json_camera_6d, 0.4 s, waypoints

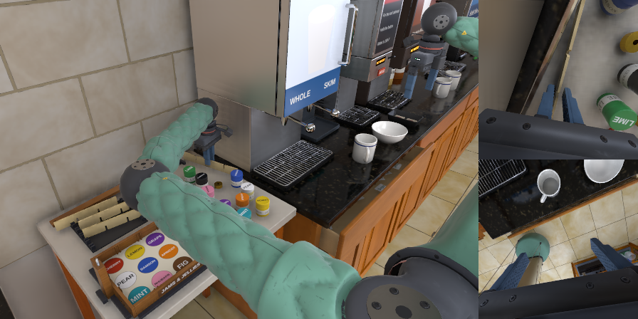R 567 -219 1058, 2 85 53, 82 -32 48, 110. L -114 3 1286, 2 85 53, -51 46 -72, 16. Base. Camera 717, -2 -85 -53
{"right": {"position": [0.567, -0.219, 1.058], "rotation": [-0.578, -0.423, 0.698, 0.816, -0.320, 0.482], "gripper": 0.110}, "left": {"position": [-0.114, 0.003, 1.286], "rotation": [0.858, 0.257, -0.445, -0.513, 0.464, -0.722], "gripper": 0.016}, "base": [0.000, 0.000, 0.000]}

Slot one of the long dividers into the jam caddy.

{"right": {"position": [0.567, -0.219, 1.058], "rotation": [-0.578, -0.424, 0.697, 0.816, -0.321, 0.481], "gripper": 0.110}, "left": {"position": [-0.114, 0.005, 1.287], "rotation": [0.858, 0.264, -0.440, -0.513, 0.463, -0.723], "gripper": 0.000}, "base": [0.000, 0.000, 0.000]}
